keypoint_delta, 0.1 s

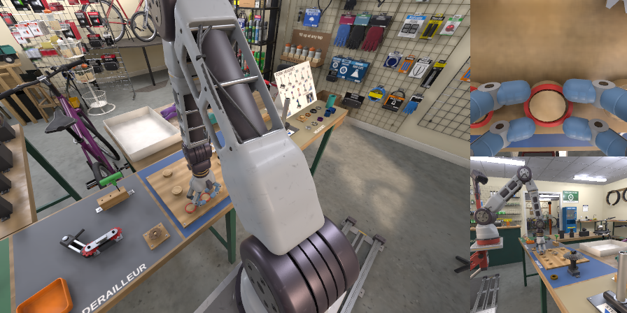R -120 622 444, 0 100 0, 72 0 69, 25, tips 18 -22 130, 18 19 130, -18 20 130, -18 -20 131. Base. Camera 631, 0 67 75, 100 0 0

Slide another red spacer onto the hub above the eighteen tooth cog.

R500493501511500510489500490t500501499i500497499m500496499r500505498
